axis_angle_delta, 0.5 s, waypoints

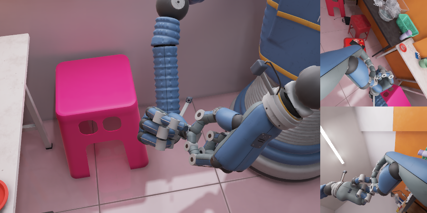R 833 -141 876, 27 81 52, 57 -57 59, 0, tips 29 63 176, 36 86 179, 11 72 102, -19 68 91. L 831 -130 881, -16 -83 -53, -79 -21 57, 0, tips 30 -64 174, 35 -84 177, 11 -71 102, -18 -68 91. Camera 1289 95 1573, -53 -37 -76, -56 83 -1

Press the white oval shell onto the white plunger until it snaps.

right position: 0.2 0.8 0.4; rotation: -0.87 -0.07 0.48 0.2; gripper: 0.0; thumb: 0.5 1.9 -1.0; index: 0.1 -1.8 -1.1; middle: 0.0 0.0 -0.1; ring: 0.0 0.1 -0.1
left position: -0.3 -0.5 -0.3; rotation: -0.64 0.43 -0.64 0.7; thumb: 0.1 -0.7 -0.3; index: 0.1 0.7 -0.3; middle: 0.0 -0.1 -0.1; ring: 0.0 0.0 -0.1
